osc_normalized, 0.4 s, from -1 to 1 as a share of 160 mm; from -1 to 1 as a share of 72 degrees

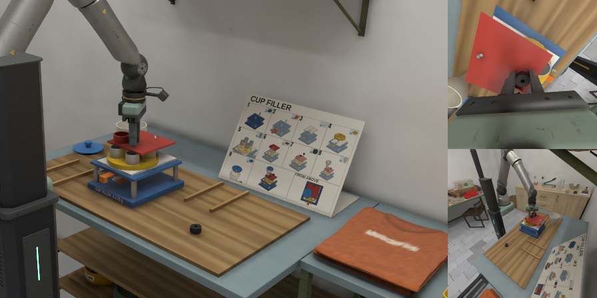R -26 -448 975, -1 0 -100, -57 82 1, 29. Base. Camera -1266 688 1590, 58 -73 -35, -77 -64 5

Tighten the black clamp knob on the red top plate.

[-0.005, 0.026, -0.001, -0.001, -0.001, -0.664, 0.99, 0.000, 0.000, 0.000]
